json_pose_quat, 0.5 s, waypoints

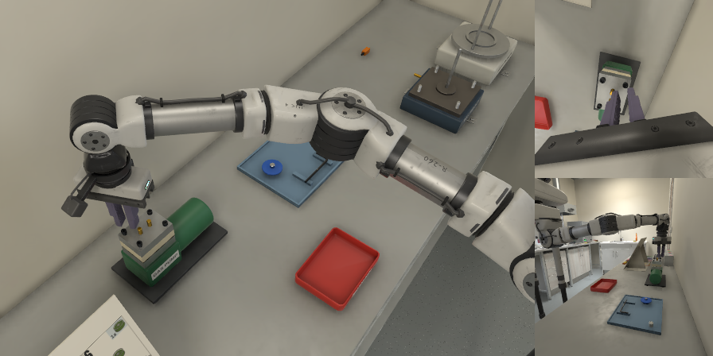R 860 234 159, -1 -1 -100, 92 39 -1, 15. Base. Camera 379 533 866, 36 -55 -75, -82 -57 3
{"arm": {"position": [0.860, 0.234, 0.159], "rotation": [0.003, -0.553, -0.833, 0.006], "gripper": 0.015}, "base": [0.000, 0.000, 0.000]}

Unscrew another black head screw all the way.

{"arm": {"position": [0.859, 0.208, 0.161], "rotation": [0.001, -0.933, -0.360, 0.006]}}
